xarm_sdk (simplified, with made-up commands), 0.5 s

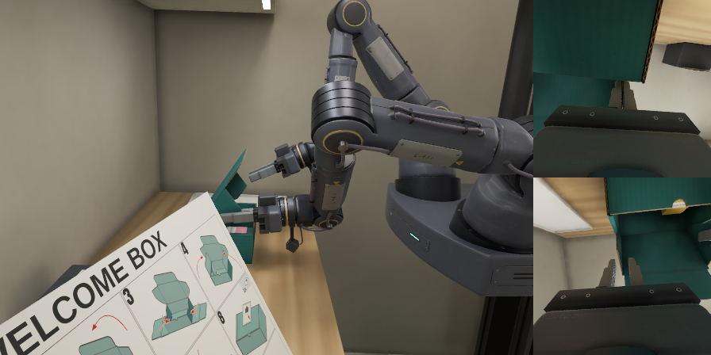R 510 -203 954, 90 -8 -43, 9 100 0, 22. L 579 -19 906, 99 -5 -12, 5 100 -3, 2. Base. Camera 559 813 1222, -8 -96 -26, -100 7 4
right.set_servo_cartesian([509.6, -202.9, 953.9, 179.6, 64.8, 174.6])
right.set_gripper_position(173)
left.set_servo_cartesian([578.7, -19.4, 905.8, -166.7, 83.1, -169.6])
left.set_gripper_position(17)
base.move(0.0, 0.0, 0.0)

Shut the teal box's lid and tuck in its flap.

right.set_servo_cartesian([496.6, -204.6, 1001.4, 186.9, 47.8, 190.9])
left.set_servo_cartesian([578.6, -19.4, 905.1, -165.0, 83.1, -167.9])
left.set_gripper_position(3)
base.move(0.1, -0.1, 0.0)
